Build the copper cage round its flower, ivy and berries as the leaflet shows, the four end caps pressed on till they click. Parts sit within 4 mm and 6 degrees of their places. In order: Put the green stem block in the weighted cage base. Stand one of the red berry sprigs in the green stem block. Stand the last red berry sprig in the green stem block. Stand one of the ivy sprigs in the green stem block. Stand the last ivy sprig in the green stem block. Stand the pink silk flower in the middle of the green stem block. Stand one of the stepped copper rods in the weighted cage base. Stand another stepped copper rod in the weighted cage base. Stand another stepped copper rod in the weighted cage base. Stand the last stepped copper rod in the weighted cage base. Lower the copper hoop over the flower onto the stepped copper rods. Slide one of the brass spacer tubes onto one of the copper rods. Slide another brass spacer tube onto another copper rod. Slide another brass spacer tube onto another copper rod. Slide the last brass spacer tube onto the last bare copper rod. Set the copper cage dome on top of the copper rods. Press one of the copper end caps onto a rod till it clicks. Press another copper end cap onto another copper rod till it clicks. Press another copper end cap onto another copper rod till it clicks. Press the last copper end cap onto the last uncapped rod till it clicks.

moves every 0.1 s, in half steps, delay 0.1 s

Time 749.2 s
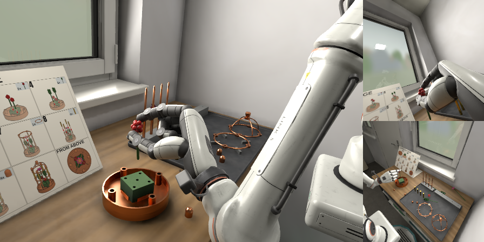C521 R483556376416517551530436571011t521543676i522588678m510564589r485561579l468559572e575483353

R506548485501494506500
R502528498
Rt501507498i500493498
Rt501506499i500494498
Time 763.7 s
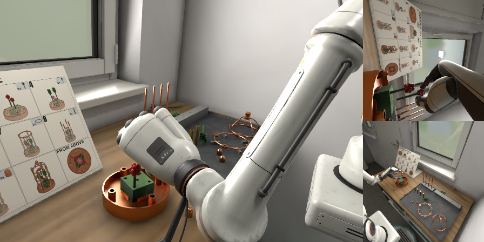C521 R483565384484533593422438508011t523543676i523586678m510564589r485561579l469560572e577480356

R502508500
R500508500t500511497i501490497
R502508500
R502506502
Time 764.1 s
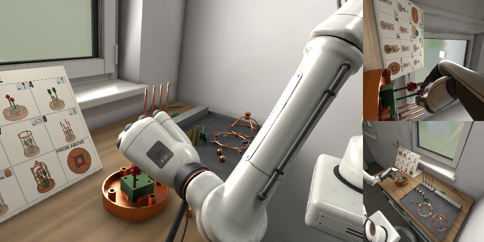C521 R483567384484533593421439508011t523543676i522586678m510564589r485561579l469560572e576481356

hold
hold
hold
R502510502
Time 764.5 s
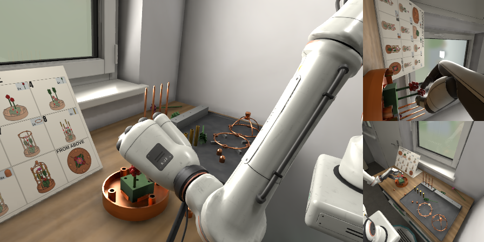C521 R483568384484533593421439508011t523543676i522587678m510564589r485561579l469560572e575481356

R502522502500500498500
R500528500502500498500
R500526500
R502522502
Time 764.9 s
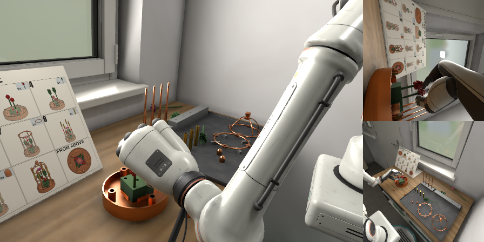C521 R483572384484533593421439508011t523543676i522587678m510564589r485561579l469560572e574484354

R502512502t499510497
R502506502
hold
hold
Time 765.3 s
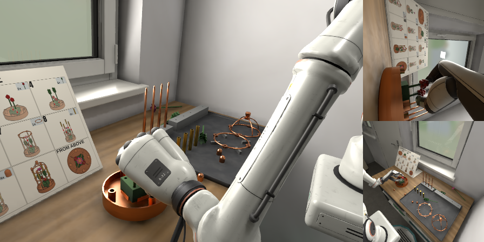C521 R483576384484533593421439508011t522543676i522587678m510564589r485561579l469560572e572486353

hold
R502498500t500505499i501495499
Rt500501500i500500501
R502496498t500499500i500501500
Rt500498500i500501499
R502496498t500497500i500501499
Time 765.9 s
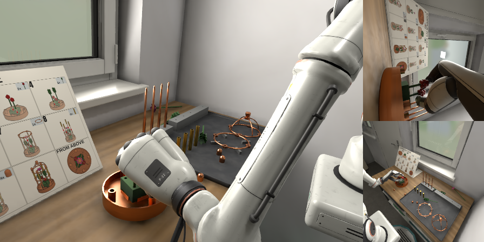C521 R483576384484533593421440508013t522542676i522589679m510564589r485561579l469560572e572486353

R504496497t500497500i500503500
R506488485t499492500i499510500m500498504r500498505l501497503
R508480473t499492500i499511500m500496506l500498504
R510472472498502498500t500495500m499499510r501496506l501497508
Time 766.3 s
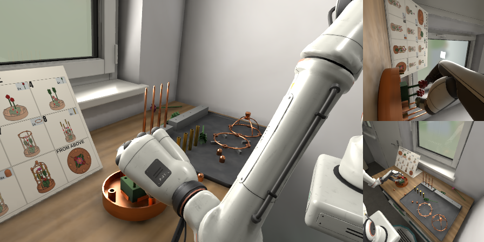C521 R484575382484533593421439508019t522537676i522593678m510563590r485560580l469559573e573486353

R510470486495504495500m499500509r500499507l501499505
R512462510488508490500m499501508r500499506
R514456536482512487500m500500503r500500506l501500502
R513452561477516483500m500500503r500500503l500500502
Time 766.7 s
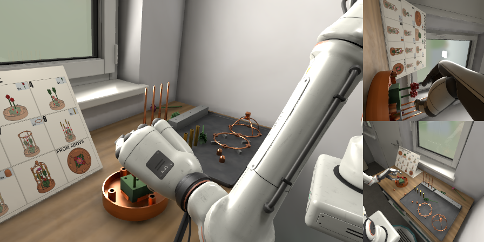C521 R486569379488537592419443513028t522532676i521601678m509561602r486557589l469556580e577481354

R514452577475518480500m500501503r500500503l500500502
R513452589473518480500l500500503
R514454595473518480500
R515458597473518480500
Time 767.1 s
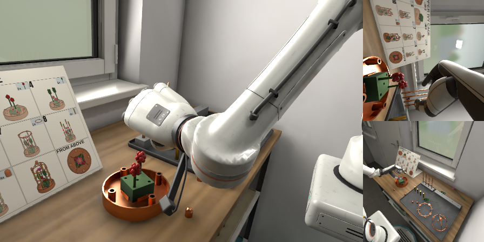C521 R490560394506554584415459532028t522532676i521601678m509561605r486557593l469556583e586468367

R515458601473516482500l501499501
R517460603473514484500
R518460605471514484500
R518462605471514484500
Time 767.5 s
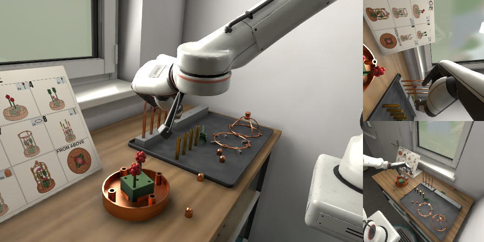C521 R494553415524567570415480549028t522532676i521601678m509562605r486557594l470555585e595460380

R520464608473512484500
R520466606474510486500
R520468608472510488500
R521472610472508488500
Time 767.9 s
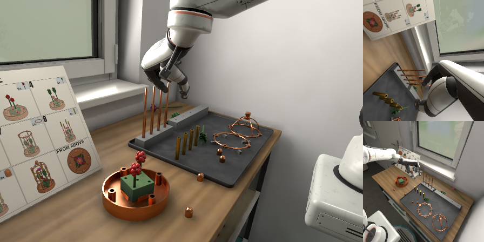C521 R500546437539576551419502559028t522532676i521601678m509562605r486557594l470555585e600457390

R523480610472508488500
R519488612472508488500
R515498613472506490500
R506514606472504490500
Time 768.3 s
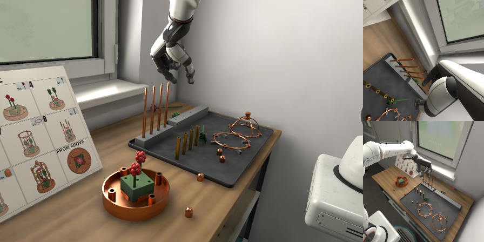C521 R505542460550581530425524561028t522532676i521601678m509562605r486557594l470555585e598458399

R499532601471502492500
R491550600471502492500
R488556595473500494500
R487564587475500494500
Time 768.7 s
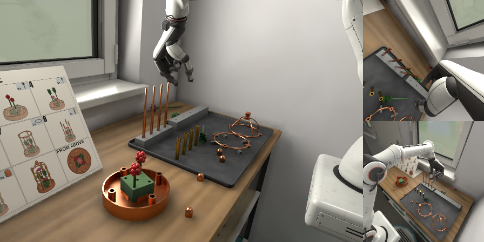C521 R505549481556582510428542555028t522532676i521601678m509562605r486557594l470555585e586467414

R488566579475500496500
R490568570477498497500
R491566564482498499500
R494564555484500500500
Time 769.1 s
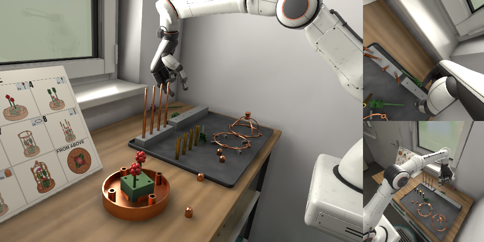C521 R503563498560580494430556545028t522532676i521601678m509562605r486557594l470555585e574487432

R497566547486500502500
R500566540488498502500
R500558528490498501500
R502548516494500501500
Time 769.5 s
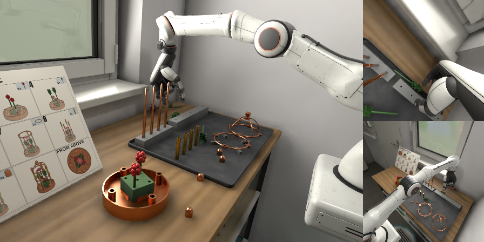C521 R502577508560579485429560537028t522532676i521601678m509562605r486557594l470555585e568508444

R503528506
R502510502
hold
hold
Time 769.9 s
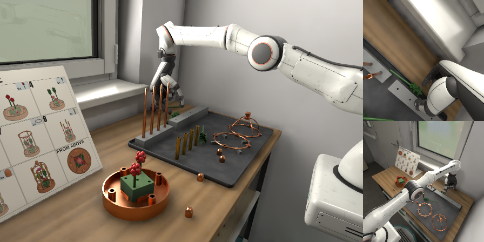C521 R502584511559579483429561535028t522532676i521601678m509562605r486557594l470555585e567516447

hold
hold
R502498498
R501498496
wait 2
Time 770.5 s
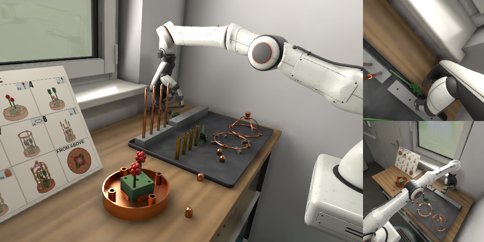C521 R502584511559579483429561536028t522532676i521601678m509562605r486557594l470555585e567515447

hold
R504510497t500503500i500496500
R506524497t500504500i500495500
R506528497
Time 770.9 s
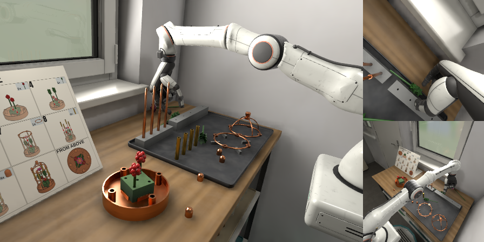C521 R502585510559579483429561536027t522533676i521601678m509562605r486557594l470555585e567514446

R504522499502500502500t500503500i500497499m500500499r500500499l500500499
R504510499t499500500i500499500m500501500r500501500l501500500
Ri500498500m500500499
Rt500502499i500496499m500500497r500501497l500501497
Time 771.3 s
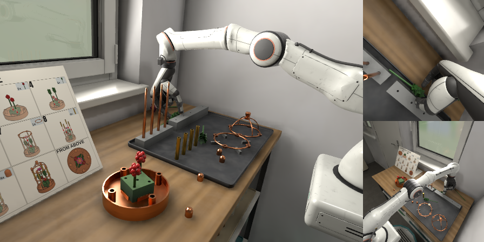C521 R502590510559579484429561536021t522537676i522596678m509562605r486557593l470555584e568512446

Rt500501500i499500500m500500501r500499500l499500500
Rt500502500i500498500m500500501r500499500l500499500
R500500500t500502501i500498501m500500502r500500502l501500502
R498502500t500503500i500496500l501500501
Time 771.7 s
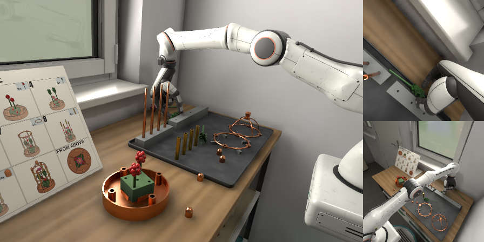C521 R502590510559579484429560536020t521537676i522596678m509562605r486557593l469555584e568512446

Rt500504500i500496500
R502500498t500499500i500495500
hold
R502498498t500499500i500495500
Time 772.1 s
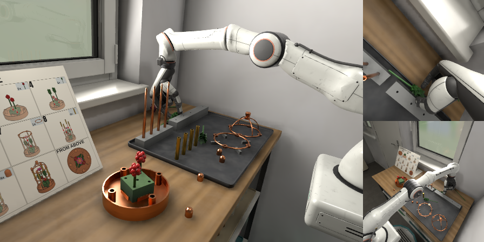C521 R502590510559579484429560536015t521539677i522591678m509562605r486557594l470555585e568513446

R500488500t500503499i500498499
R500480500t501509498i501493498m500500498r500500497l500501498
R500484500t501514497i501489496m500499495r500500496l501500496
Rt501514497i502488496r500500496l501501496
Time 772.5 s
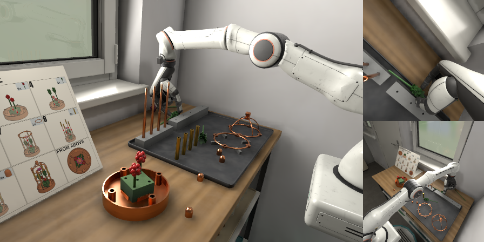C521 R502589511559579484429560536015t521539676i522588678m509562605r486557593l470555584e568513446

Ri502488496m500500495r500500496l501501496
Rm500500495r500500496l501501496
R502498500500502502500r500500496
R500496500503500508500m500500496r500501496l500501497
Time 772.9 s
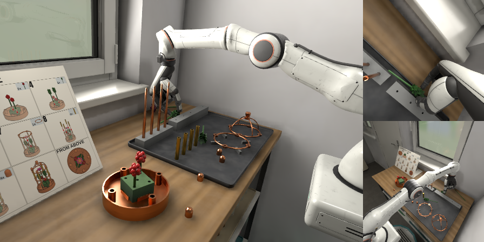C521 R502588511559579484429560536013t521540676i522587677m509562598r486557588l470557579e568514446

R498492502506498515500m500500496r499501496l500501497
R496490503510498523500
R495492505510498529500m500500496r499501496l500501497
R491496505511498531500
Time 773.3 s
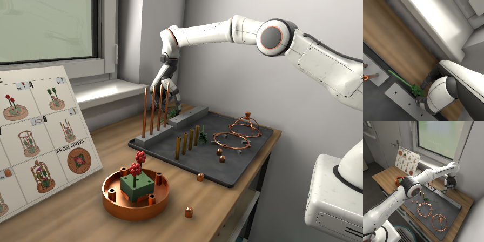C521 R500588511551585488423552538013t521540676i522587677m510562593r486558583l470558575e572502444

R489502508511498533500m500501497r500502498l500501498
R487506508511496533500
R489506508511498531500m500502499r500502499
R489506508510498527500
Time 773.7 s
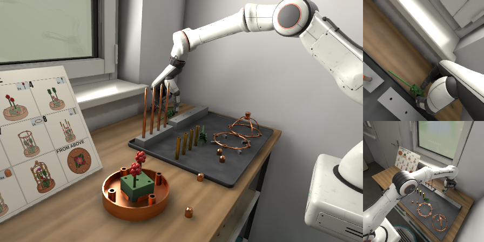C521 R497589514532595496413531539013t521540676i522587677m510562590r486559580l469559573e579489440

R491508507510498525500
R491510505508498523500
R493510505507498519500
R497510505506500513500
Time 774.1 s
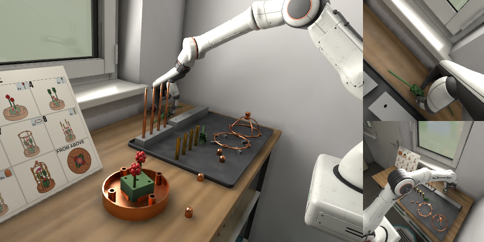C521 R493591516515599503409513539014t521540676i522587677m510564589r486560580l469559572e583483439

R499510504503500510500
R498506502
hold
hold
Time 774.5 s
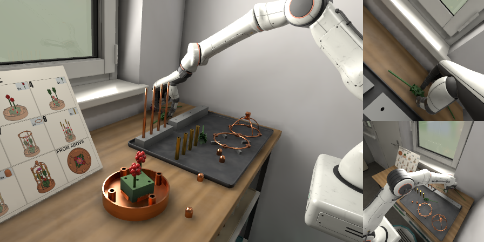C521 R492593517508599506408505538014t521540676i522587677m510564589r486560580l469559572e584483439

hold
R502498498498500502500t501507499i501494499
R502498498495500505500t501500500i500499500
R504498499495500505500t500499500i500501500
